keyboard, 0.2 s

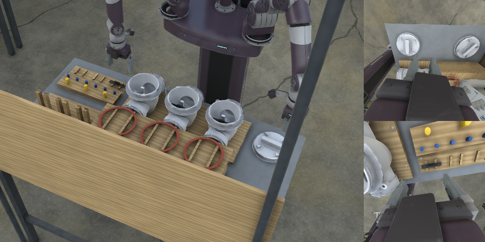R -234 1422 1551, 2 100 1, -91 1 41, 94. L 424 1276 1088, 0 100 0, -55 0 -83, 30. Base. Camera 1559, 2 76 65, 100 -3 0

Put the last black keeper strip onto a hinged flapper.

R> a10 f36 w9
